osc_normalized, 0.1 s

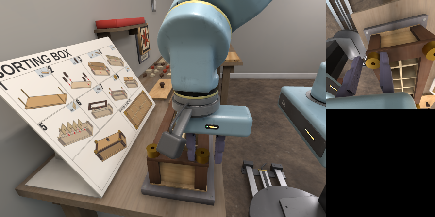R 457 330 82, -1 1 -100, 100 -1 -1, 32. Base. Camera 443 574 297, 23 -86 -46, -97 -22 -7

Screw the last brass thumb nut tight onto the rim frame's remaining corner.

[-0.008, 0.017, 0.000, 0.000, -0.002, 0.340, 0.10, 0.000, 0.000, 0.000]
